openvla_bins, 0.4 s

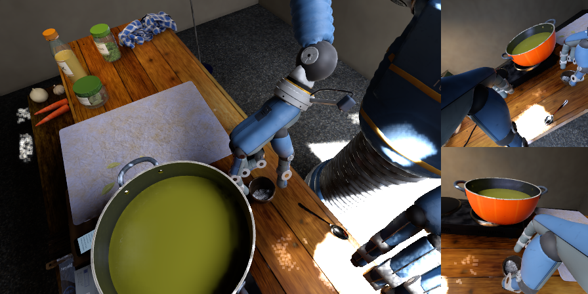R 105 95 634, 14 84 52, -98 20 -6, 48, tips 27 22 199, 27 122 198, 11 72 101, -19 69 90. L 321 152 432, 6 57 82, 87 -44 24, 154, tips 27 17 196, 37 -167 198, 7 -168 200, -22 -169 194. Camera 649, -6 -57 -82

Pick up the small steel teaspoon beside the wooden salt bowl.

128 127 126 128 128 128 97 129 125 127 128 136 129 128 127 142 128 124 141 128 128 128 128 128 128 255 128 128 128 128 128 128 128 128 128 128 128 128
